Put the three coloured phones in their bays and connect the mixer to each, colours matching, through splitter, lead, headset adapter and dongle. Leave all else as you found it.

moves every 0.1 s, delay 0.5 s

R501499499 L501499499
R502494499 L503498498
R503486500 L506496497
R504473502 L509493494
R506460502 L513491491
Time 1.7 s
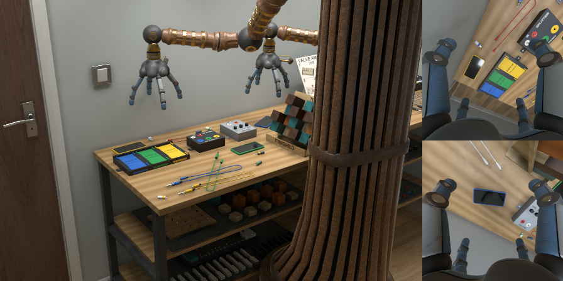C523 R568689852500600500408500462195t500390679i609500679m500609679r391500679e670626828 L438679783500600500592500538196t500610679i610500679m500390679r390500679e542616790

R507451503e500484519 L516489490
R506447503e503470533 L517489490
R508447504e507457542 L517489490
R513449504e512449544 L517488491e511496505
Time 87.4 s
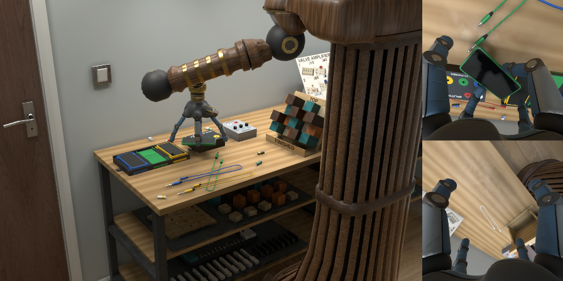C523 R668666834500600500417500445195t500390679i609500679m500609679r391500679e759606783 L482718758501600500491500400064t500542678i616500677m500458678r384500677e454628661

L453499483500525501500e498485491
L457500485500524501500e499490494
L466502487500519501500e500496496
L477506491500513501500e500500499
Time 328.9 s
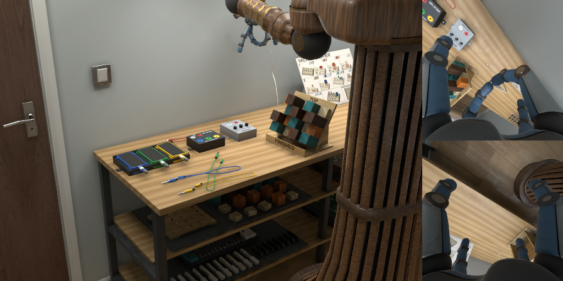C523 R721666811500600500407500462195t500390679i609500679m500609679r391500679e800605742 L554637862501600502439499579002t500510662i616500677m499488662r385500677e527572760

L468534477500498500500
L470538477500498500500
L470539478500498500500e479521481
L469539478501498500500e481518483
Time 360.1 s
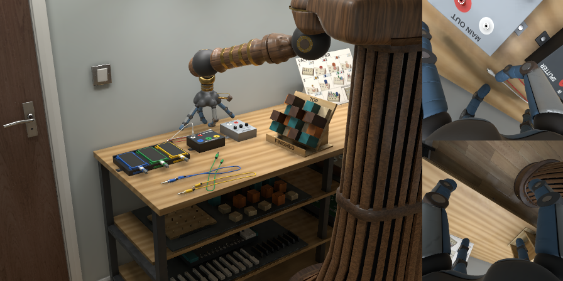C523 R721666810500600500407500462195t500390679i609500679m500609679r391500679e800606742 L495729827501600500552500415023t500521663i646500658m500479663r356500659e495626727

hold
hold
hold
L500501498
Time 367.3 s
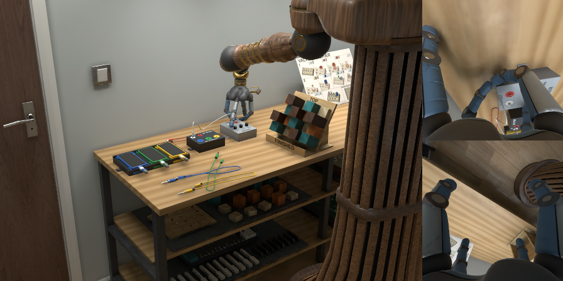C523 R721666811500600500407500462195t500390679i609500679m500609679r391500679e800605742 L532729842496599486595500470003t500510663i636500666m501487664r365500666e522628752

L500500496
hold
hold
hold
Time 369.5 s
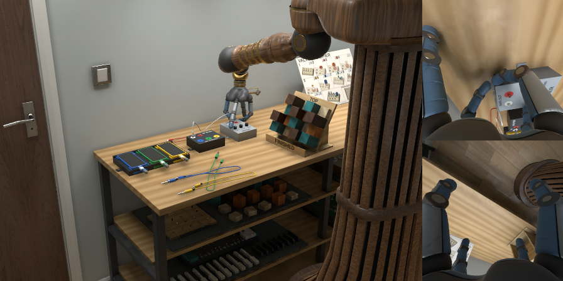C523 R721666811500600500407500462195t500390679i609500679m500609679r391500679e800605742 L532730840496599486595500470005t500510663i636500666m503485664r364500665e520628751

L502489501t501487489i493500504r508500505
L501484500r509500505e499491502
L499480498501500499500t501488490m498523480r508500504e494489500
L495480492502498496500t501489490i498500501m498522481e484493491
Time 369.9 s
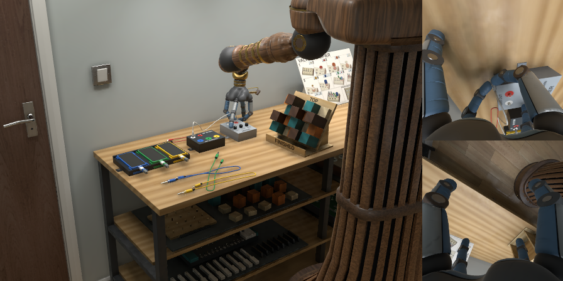C523 R721666811500600500407500462195t500390679i609500679m500609679r391500679e800605742 L532729841496599486595500470003t500509663i627500671m501487663r370500669e521628751

L489484483503494493500t501488490i498500501m498523480e472498479
L481490472504491489500t501486488m498525478
L477494464505489486500t501486488
L477499464504489486500t501486488i499500500
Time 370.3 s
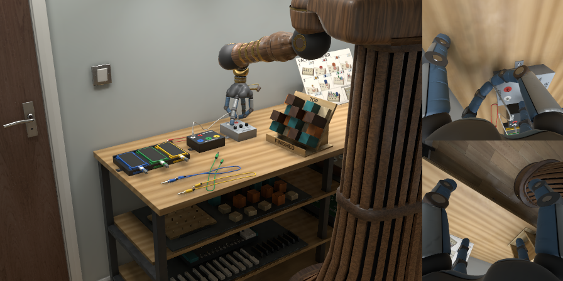C523 R721666810500600500407500462195t500390679i609500679m500609679r391500679e800605742 L532724842496599486595500470003t500509663i620500676m500487663r380500675e520626752

L481502470503491488500t501486488
L489505481502494492500
L495506491500497496500t501486488i498500500
L499505496499499498500
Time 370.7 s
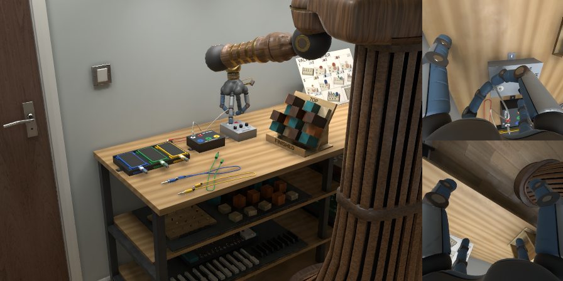C523 R721666811500600500407500462195t500390679i609500679m500609679r391500679e800605742 L527718833509599492597490479003t500509663i618500676m500487663r384500677e506624741

L500503498
hold
hold
hold
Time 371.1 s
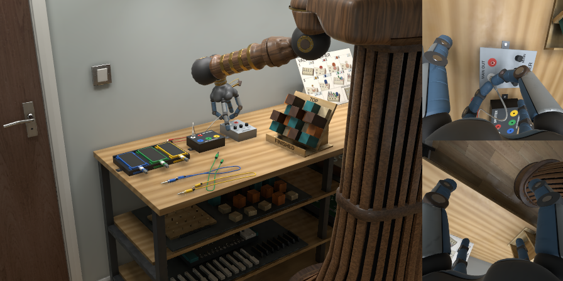C523 R721666810500600500407500462195t500390679i609500679m500609679r391500679e800606742 L521720823524597498597476489003t500509663i617500677m500487663r384500677e494632722

hold
hold
L500497500e501495504
L502495503500501502500
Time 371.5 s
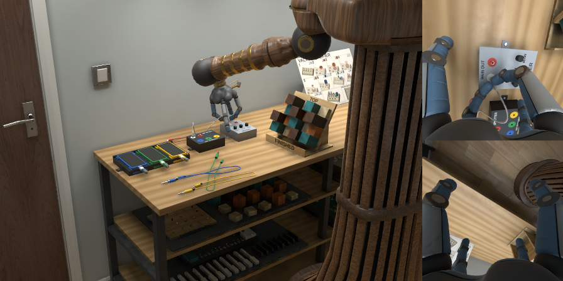C523 R721666811500600500407500462195t500390679i609500679m500609679r391500679e800605742 L521721823525597498596475490003t500509663i615500677m500487663r384500677e494633722

L508494512499504505500
L514495522497507508500
L519497531496510512500
L522499535496511514500
L521501532496510513500
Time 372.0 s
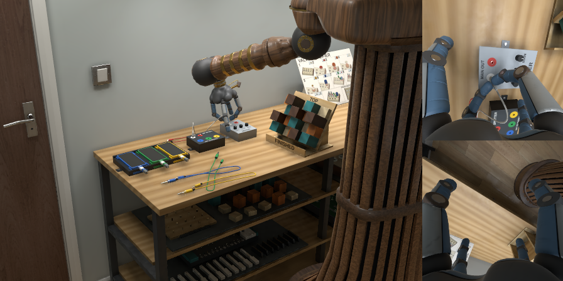C523 R721666811500600500407500462195t500390679i609500679m500609679r391500679e800605742 L521720823525597498596475490003t500509663i615500677m500487663r384500677e494632722

L516504525497508511500e544491541
L509510513499505507500e531498525
L502514504e518506511
L499516498e511509505
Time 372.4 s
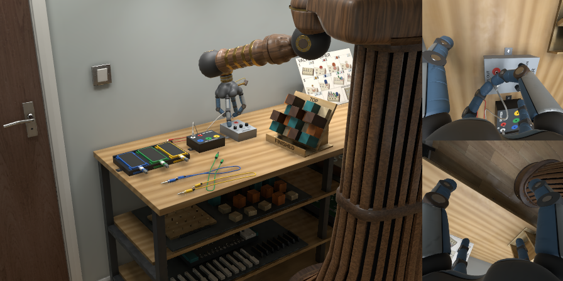C523 R721666810500600500407500462195t500390679i609500679m500609679r391500679e800605742 L526719832513599492597486481003t500509663i615500677m500487663r384500677e503627736

L499513497
L499508498
L500505498
hold
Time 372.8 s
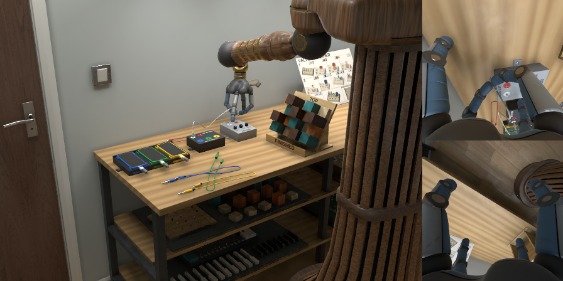C523 R722666811500600500407500462195t500390679i609500679m500609679r391500679e800605742 L533722843496599486595499470003t500509663i615500677m500487663r384500677e520623753

L500502498t501487488m497525477
hold
hold
Lt501490491i500500501m497521482r503500502
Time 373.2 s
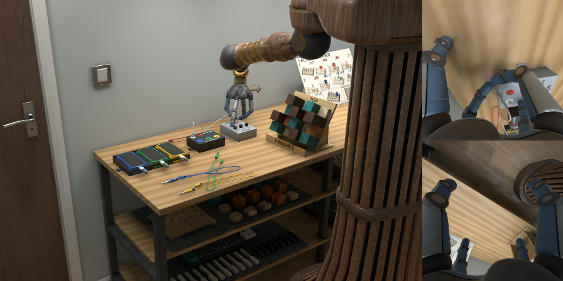C523 R721666810500600500407500462195t500390679i609500679m500609679r391500679e800605742 L533727843496599486595500470003t500509663i615500677m500487663r383501676e522626753

Lt501493494i499500501m497516487
L499503497t501495496m497513490
L499504496t501496497i499500500m497511491r503500501
L499505494t501497497m498509493
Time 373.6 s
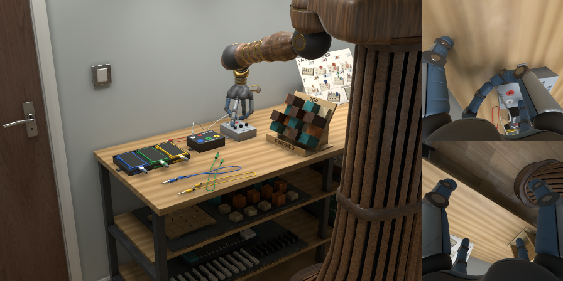C523 R721666810500600500407500462195t500390679i609500679m500609679r391500679e800605742 L533728843496599485595500470003t500509663i615500677m500487663r382500676e524626754

L498506494i502500499m499507495r501500500
L498506494t501497498i505500498m500505496r498500499
L498506493i508500497m500504497r495500498
L497505492503500499500t500497498i509500495r493500497
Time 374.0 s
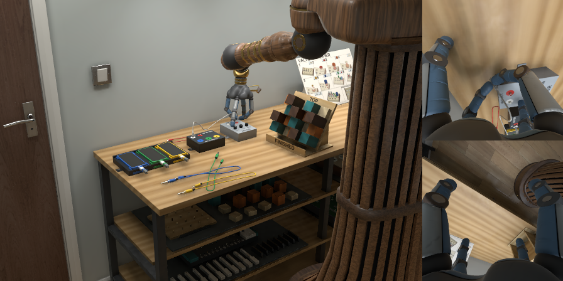C523 R721666810500600500407500462195t500390679i609500679m500609679r391500679e800605742 L533728843495599485595500470003t500510663i615500677m499488663r382500676e524626754

L497505492i509500495m499503498r493500496
L497504493t500497498i509500495r494500496
Li508500496r495500497
Li506500496m497502499r496500497
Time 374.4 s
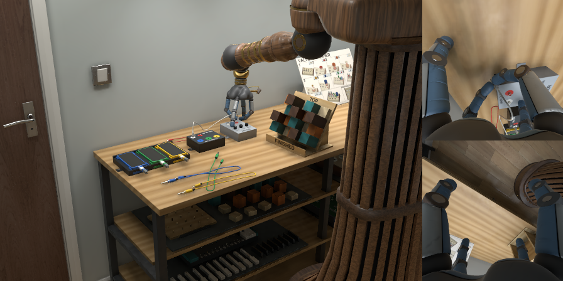C523 R722666810500600500407500462195t500390679i609500679m500609679r391500679e800605742 L533728842495599484595500469003t500511664i616500677m499489663r381500675e524627754

Li504500497r496500498
Lr497500498
Li503500498r497500498
Lt500495496i503500498m496504498r498500498
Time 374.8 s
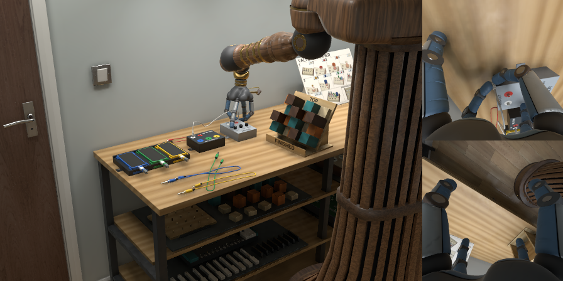C523 R722666811500600500407500462195t500390679i609500679m500609679r391500679e800605742 L533729841495599485595500469004t500512664i627500671m501488662r372500670e521628752

L497501496t500491493i501500500m496511493r499500500
L498500497t501486488i495500503m497518486r505500503
Lt501483486i492500505m497522482r508500505
Li492500505r508500505
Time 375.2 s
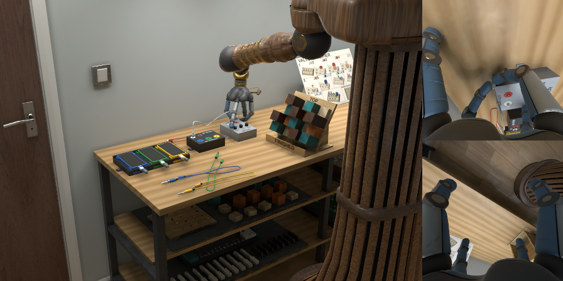C523 R722666811500600500407500462195t500390679i609500679m500609679r391500679e800605742 L533730841496599486595500469004t500512664i633500667m501488662r366500667e520628751

Li492500505r508500505
Li492500505r508500505
Li492500504r508500505
hold
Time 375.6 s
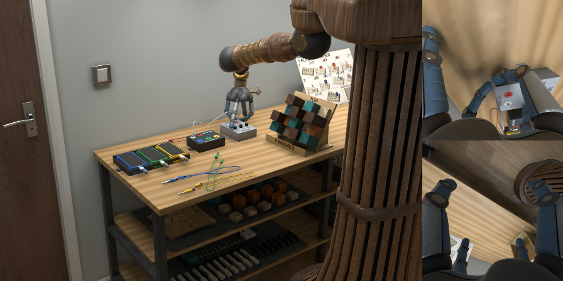C523 R721666811500600500407500462195t500390679i609500679m500609679r391500679e800605742 L533730841496599487595500469003t500511663i635500667m501488662r365500666e520628751

Li496500502m496522482r508500505
Li496500502
hold
hold
